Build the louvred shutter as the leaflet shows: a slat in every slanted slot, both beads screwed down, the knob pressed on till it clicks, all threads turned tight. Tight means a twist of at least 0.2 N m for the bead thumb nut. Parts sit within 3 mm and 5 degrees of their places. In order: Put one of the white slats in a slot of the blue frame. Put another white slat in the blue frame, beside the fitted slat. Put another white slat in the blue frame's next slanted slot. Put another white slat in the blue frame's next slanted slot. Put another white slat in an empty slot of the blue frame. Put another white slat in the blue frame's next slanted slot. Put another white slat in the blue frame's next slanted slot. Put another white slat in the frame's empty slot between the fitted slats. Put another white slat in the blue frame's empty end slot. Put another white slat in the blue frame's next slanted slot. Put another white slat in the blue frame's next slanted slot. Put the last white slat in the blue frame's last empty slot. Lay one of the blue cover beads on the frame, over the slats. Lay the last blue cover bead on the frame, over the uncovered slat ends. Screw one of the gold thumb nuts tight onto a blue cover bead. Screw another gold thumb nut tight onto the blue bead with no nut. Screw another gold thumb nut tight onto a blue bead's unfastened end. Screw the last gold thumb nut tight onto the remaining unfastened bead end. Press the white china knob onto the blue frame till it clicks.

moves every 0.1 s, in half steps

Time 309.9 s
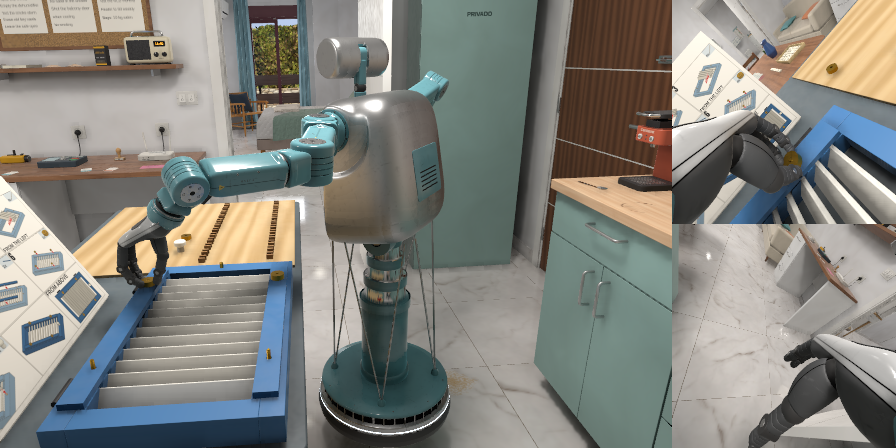C520 R536642732506600496416508553096t515488623i521606624m504606625e596534735 L409604457500600499600500492014t519468624i525435625m503443624e488557498

L496500499
Lt499480492i496517494m501505498
L504500501t509509505i499501500m500499500
L509498498500498500500t513520508i501491502m499499500
L508500500500496498500t512520508i501491502m499499500
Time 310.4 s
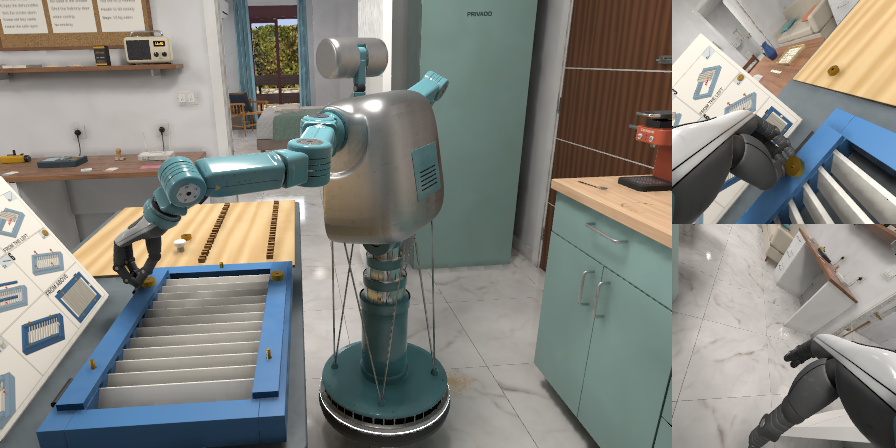C520 R536642732506600496416508553096t515488623i521606624m504606625e596534735 L407603458498600499600502492000t505451617i524440625m504442625e487557498

L507502503500496498500t511520507i501492501m499499499
L509502508500496498500t510520506i500495500m500498499
L511504508500496498500t511526507i500493500m500492500
Lt510531507i498494500m500490501
L509506506t510533507i497497500m501491501
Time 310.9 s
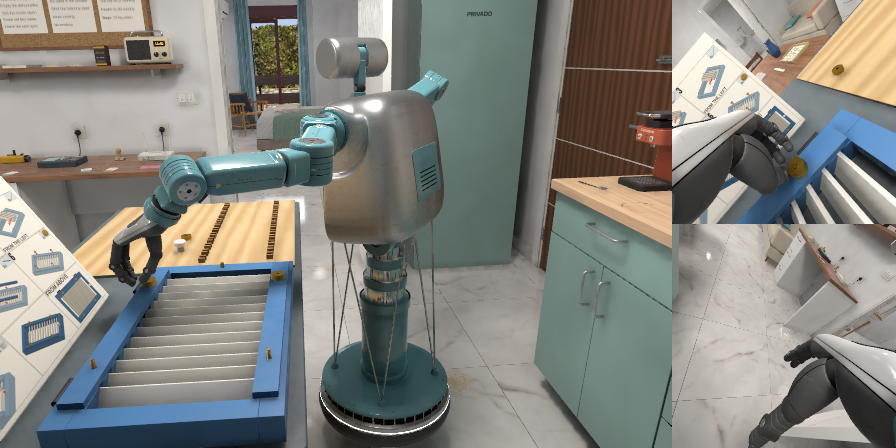C520 R536642732507600496416508553096t515488623i521606624m504606625e596534735 L407603458498600498600502495016t506463620i524428625m503435625e488557498

Lt514530505i497501500
Lt513517501
Lt502496500m500499500
Lt497488500
Lt494488500
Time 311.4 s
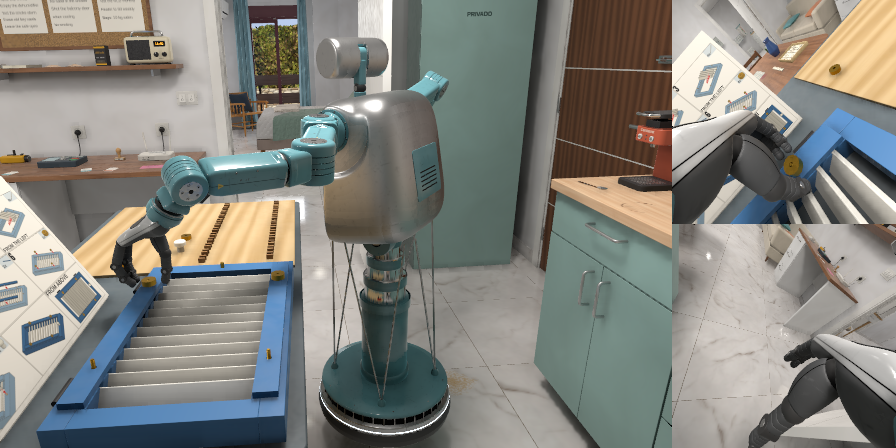C520 R536642732506600496416508553096t515488623i521606624m504606625e596534735 L408603458499600499600501495040t519484625i521429625m504430625e489557498

L500498500
hold
Lt499498500
hold
hold
L500500500500498500500
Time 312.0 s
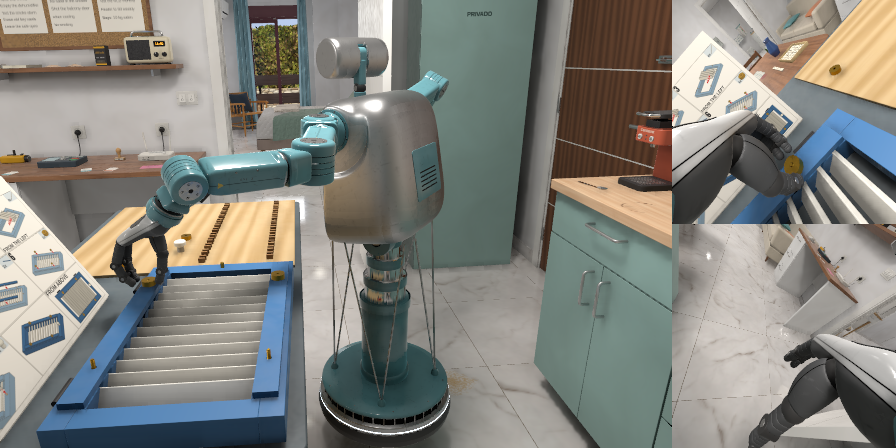C520 R536642732506600496416508553096t515488623i521606624m504606625e596534735 L408603458499600499600501495033t515477625i521429625m504430625e489557498

L500502500500484500500
L502502500500470500500
L504502499500464500500
L504502499500462500500
L500500500500460500500
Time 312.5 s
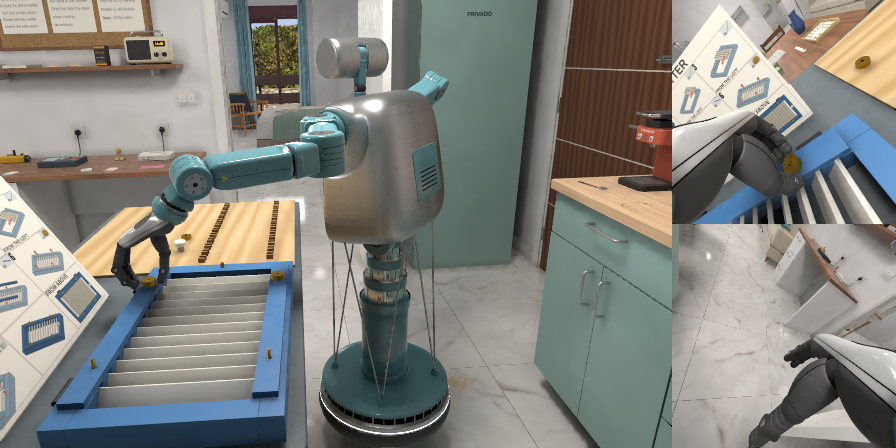C520 R536642732506600496416508553096t515488623i521606624m504606625e596534735 L409604458500600499597500524032t515477625i521429625m504430625e494553498

L500500500500458500500t500496500i500503500m500502500
L500500500500452502500t500494500i500505500m500505500
L500500500500450502500t500494500i500505500
L500500502502468502500t500499500i500505500m500505500
L498500502i500505500m500505500
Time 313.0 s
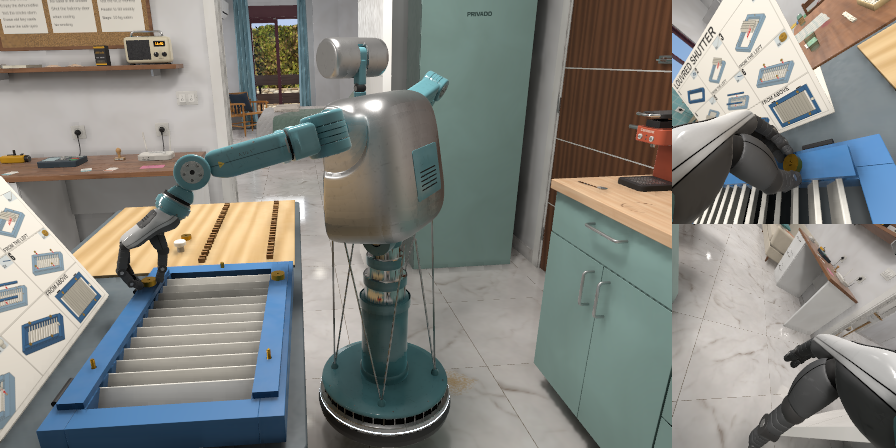C520 R536642732506600496416508553096t515488623i521606624m504606625e596534735 L409604458499600499583501555023t514474625i521435626m504435625e495543499

L498500500500498500500i500505500m500505500
Li500506500m500505500
Li500501499m500505500
L500500500500504500500i500500499m500505500
L500500502500508500500t502496499i500503499m500500499
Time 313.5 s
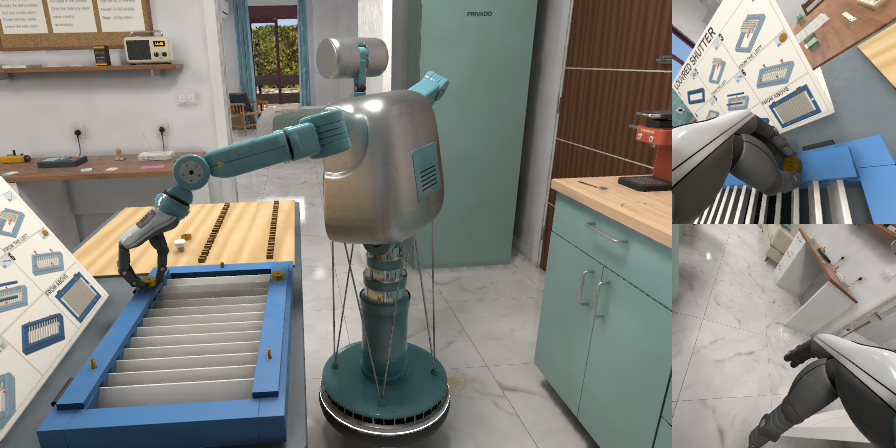C520 R536642732506600496416508553096t515488623i521606624m504606625e596534735 L409603458499600499584501554020t514475625i522437625m504441626e495543499

L500500502500518500500t502485496i499511497m500502498
L500500500500528500500t503475492i499517495m500506497
L500500500502536500500t503472490i499519493m501508496
L498500500500538498500i499519493
L498500502500536498500t502473490i498520492m501507497
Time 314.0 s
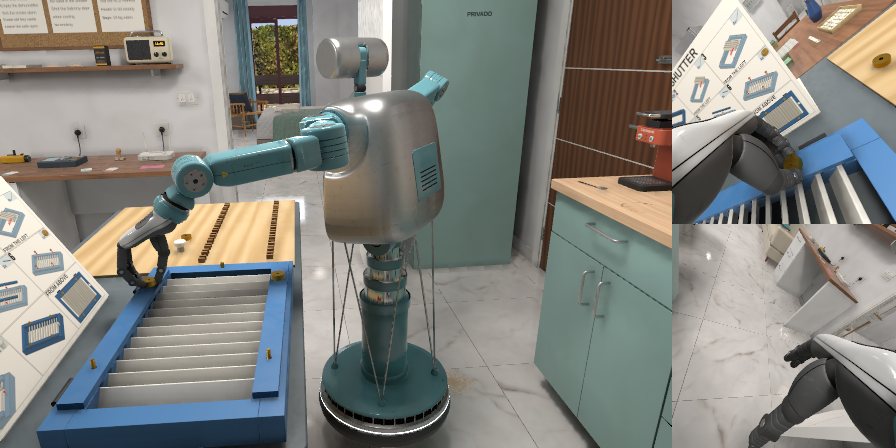C520 R536642732506600496416508553096t515488623i521606624m504606625e596534735 L409604458500600499596500529016t517472624i522439626m505443624e495549499

L497500504500536500500t501469488i497523490m500507497
L497500504500536500500t500466486i498525489m500507497
L497500504500534500500t499464484i500527488m500507496
L498500502500532500500t499464485
L498500502500530500500t497465485m501507497
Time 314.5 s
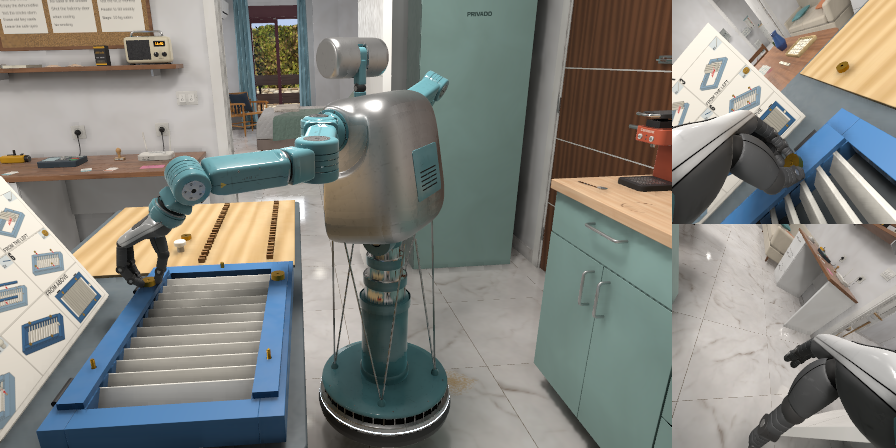C520 R536642732506600496416508553096t515488623i521606624m504606625e596534735 L409604458499600499600501500015t521471624i521438626m504445623e491556498

L499500504500530498500t495465485m501506498
L499500504500530498500
L497500504500526500500t492465485
L497500506500520500500
L499500506500514498500t489466485m501504498
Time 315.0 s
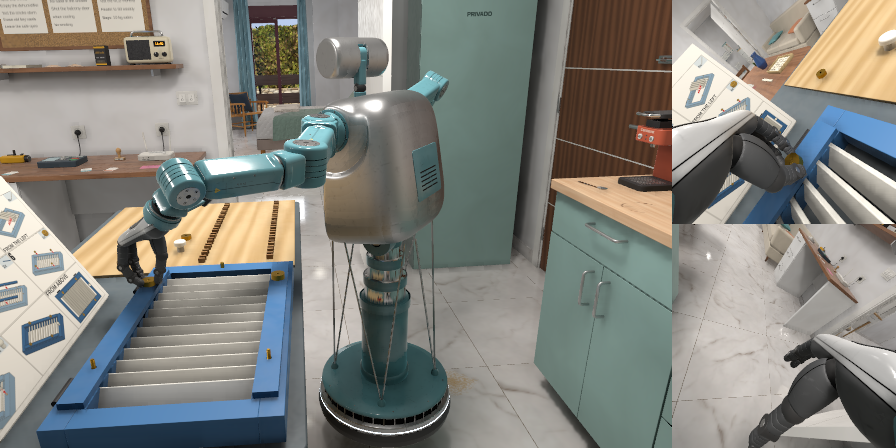C520 R536642732506600496416508553096t515488623i521606624m504606625e596534735 L409604458499600499598501479013t524470624i523438626m504446623e484558498

L497500506500512498500
L500500500500498500500t487466484
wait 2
L498500502t486466484
hold
Lt492476491i498519493m501503498
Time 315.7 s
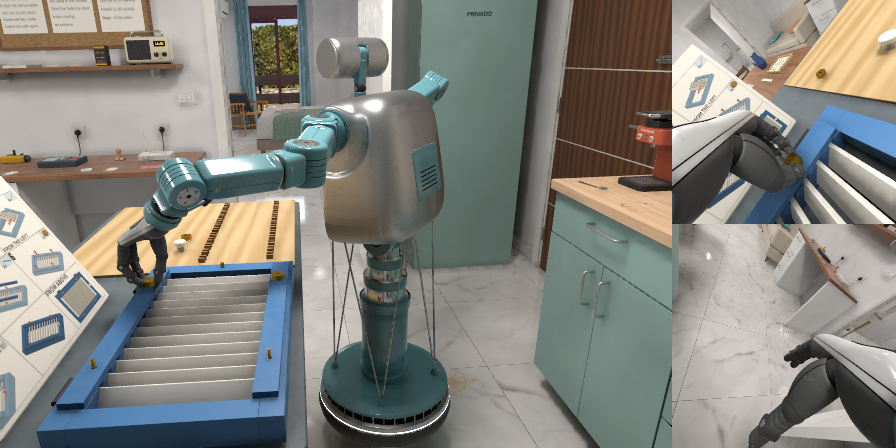C520 R536642732506600496416508553096t515488623i521606624m504606625e596534735 L409604458499600499598501480013t523470624i523438626m503446624e484558498

L500500502500500500500t497495499i499505499m500501500
L499500504t500501500i500499500m500499500
L499500504500498500500t500501500i499499500m500498500
L499500504t499502500i500498500m500497500
L501500506500496498500t499502500i500498500m500497500
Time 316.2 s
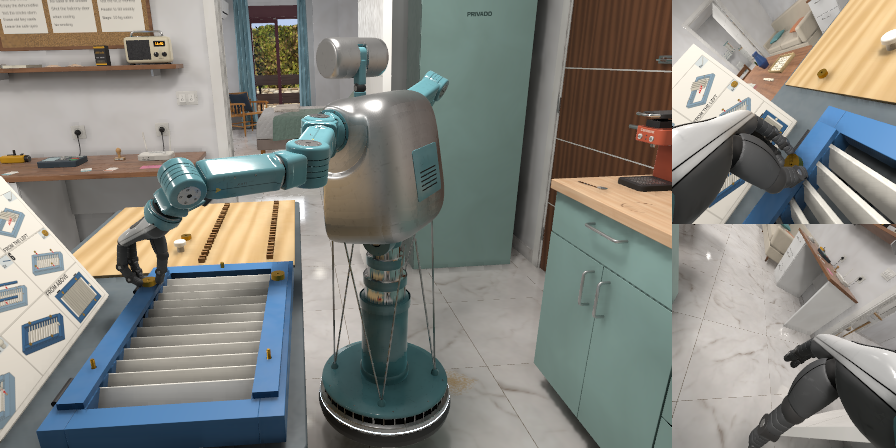C520 R536642732506600496416508553096t515488623i521606624m504606625e596534735 L409604458498600499598501482019t524473625i523435627m503443624e485558498

Lt497505499i500494499m500489500
Lt494508499i499493499m500486500
Lt493505500m501485501
Lt495501501i499498500m501493502
Lt497498501i499500500m501499501
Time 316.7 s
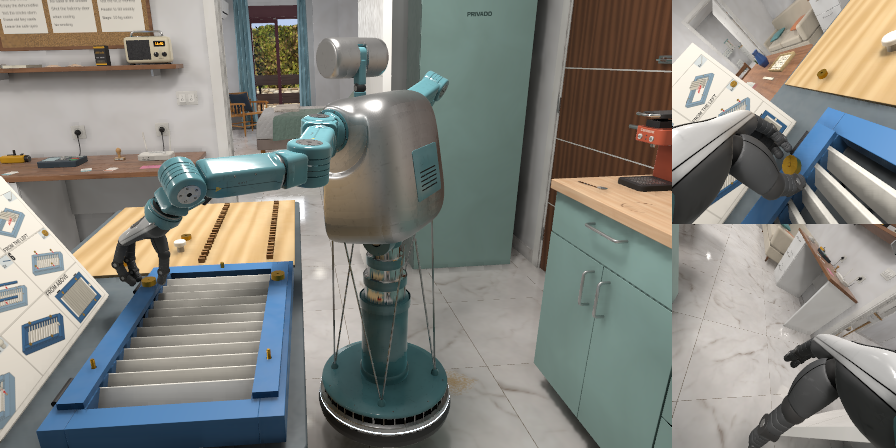C520 R536642732506600496416508553096t515488623i521606624m504606625e596534735 L409604459499600499598501483036t517479624i522429626m504427625e486558498

hold
hold
hold
L500500498
hold
hold
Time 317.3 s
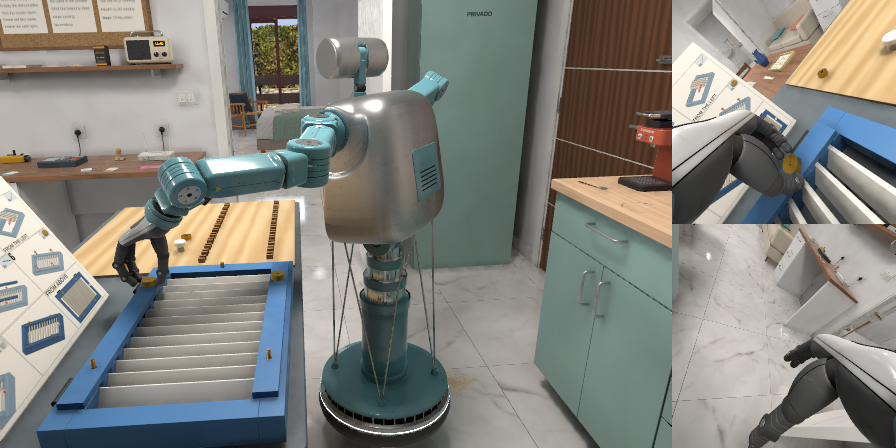C520 R536642732506600496416508553096t515488623i521606624m504606625e596534735 L409604459499600499598501483033t516478625i521429626m504429625e486558498

L500484500
L500464500
L500446500
L500438500
L500446500
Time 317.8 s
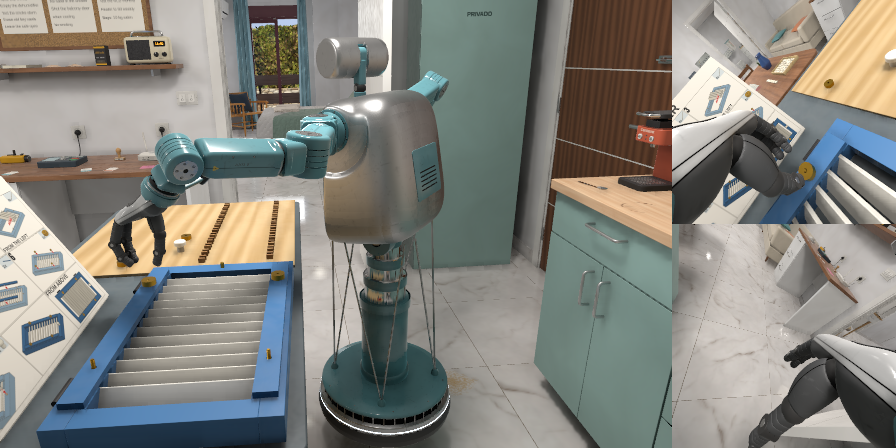C520 R536642732506600496416508553096t515488623i521606624m504606625e596534735 L409592459499600499598501483033t516478625i521429626m504429625e485553498

L500462500
L500482500
hold
hold
B499501501
B494505507
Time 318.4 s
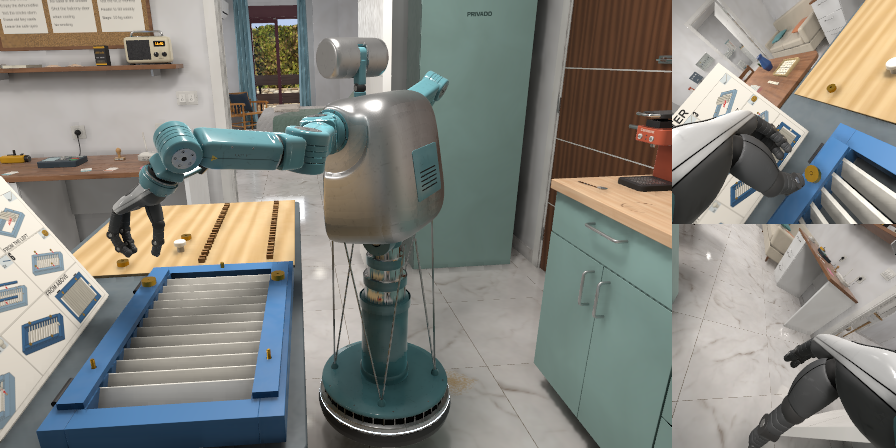C520 R536642732506600496416508553096t515488623i521606624m504606625e596534735 L409588458499600499599501483033t516478625i521429626m504429625e485551498

L500500500 B485513517
B474523529
B464531538
B458535545
B456537548
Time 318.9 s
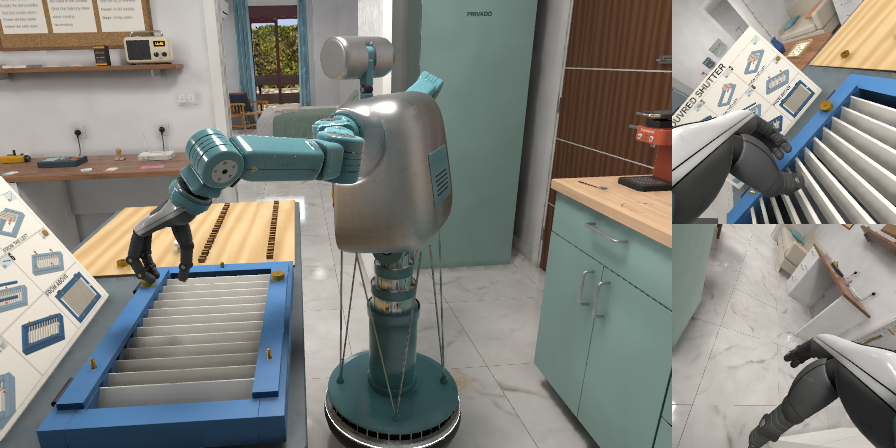C520 R528642711507600496410508543096t515488623i521606624m504606625e588534721 L435588425499600499600500495033t516478625i521429626m504429625e505551473

B456536548
B460533544
B467528537
B476521527
B486512516
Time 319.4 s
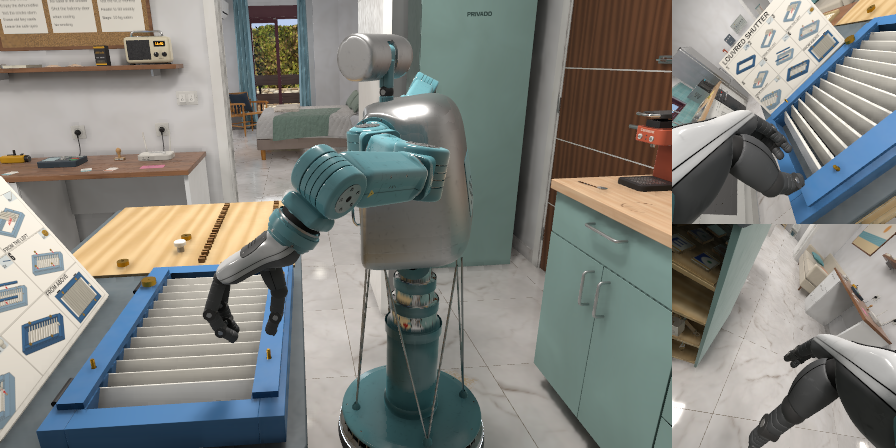C520 R523642683507600498404508528096t515488623i521606624m504606625e579534703 L474589386499600499599501510033t516478625i521429626m504429625e536551445

hold
hold
hold
hold
hold
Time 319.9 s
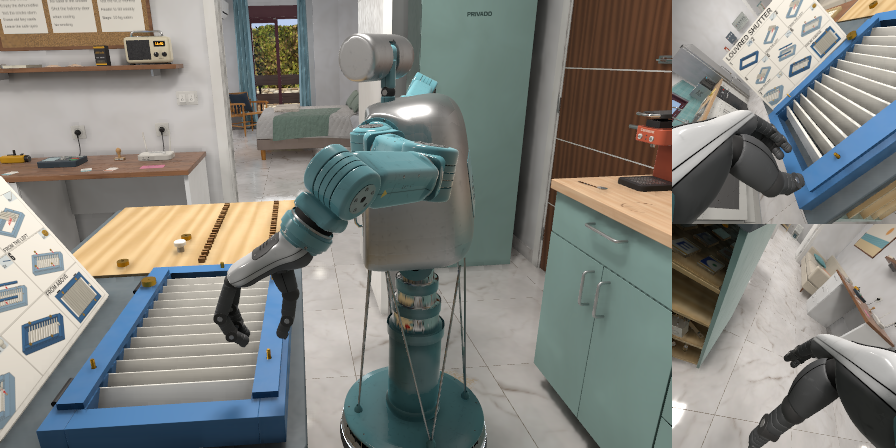C520 R522642682507600498404508527096t515488623i521606624m504606625e579534702 L476588384499600499599501511033t516478625i521429626m504429625e538551444

hold
hold
L488502522500496500500t499503500i500497500m500497500
L473502546500490500500
L459502574500486500500
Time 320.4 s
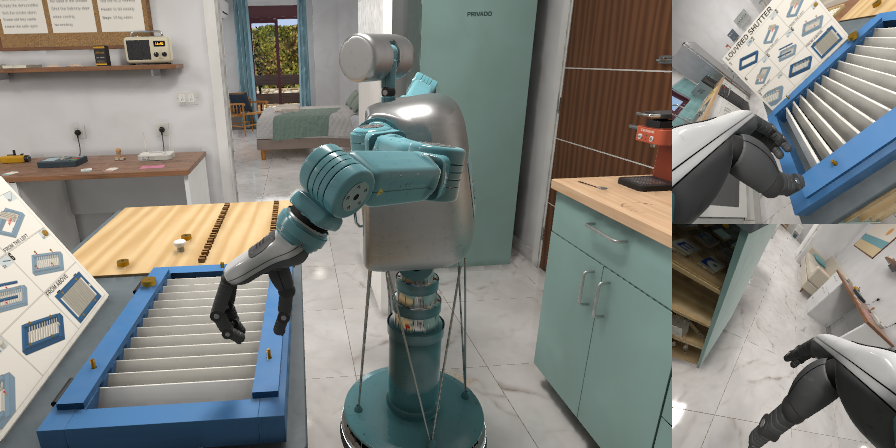C520 R522642682507600498404508527096t515488623i521606624m504606625e579534702 L474589389500600499599500514037t515479625i521427626m504427625e542551445

L448504590500484500500
L444506599502482500500
L442506599502482500500
L442506601502482502500
L442506601502482502500
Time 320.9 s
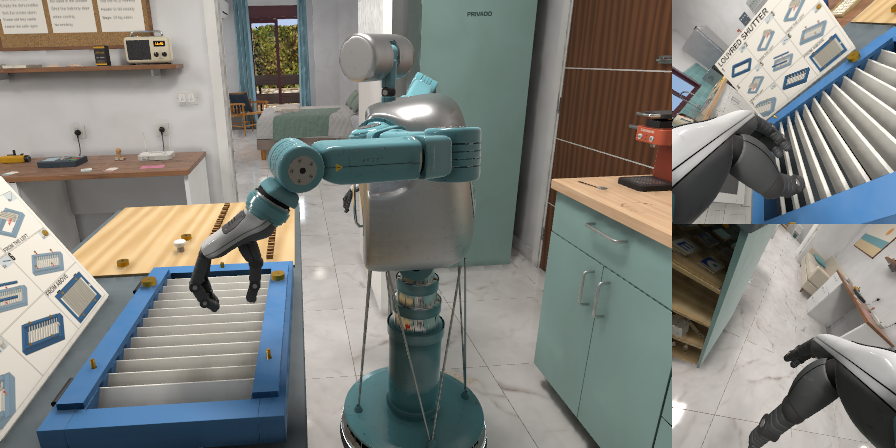C520 R522642682507600498404508527096t515488623i521606624m504606625e579534702 L459590414500600498595500530039t515480625i521426626m504426625e549544448

L444506599502482500500
L442506599502480500500
L442506601502480500500e454488487
L442506599502480500500
L443504597502480502500
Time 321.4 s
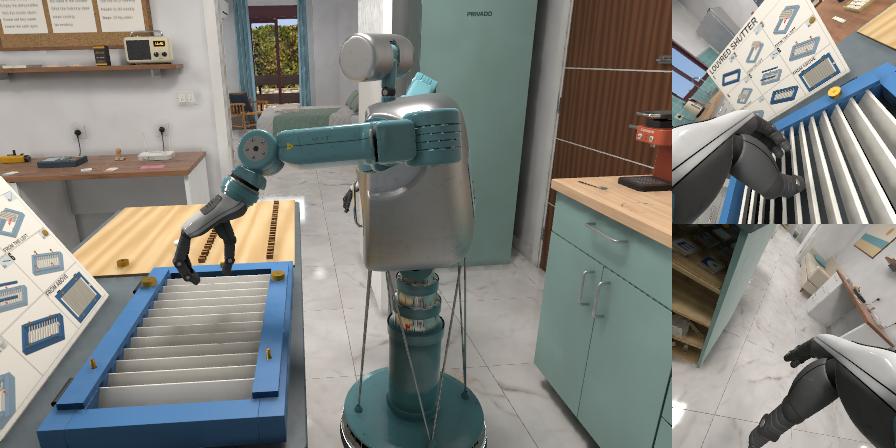C520 R522642682507600498404508527096t515488623i521606624m504606625e579534702 L444591440500600499589500546039t515480625i521426626m504426625e538538445

L442506599502482500500
L442506599502482500500
L442506599500480500500
L442506599500480500500
L442506599500482500500
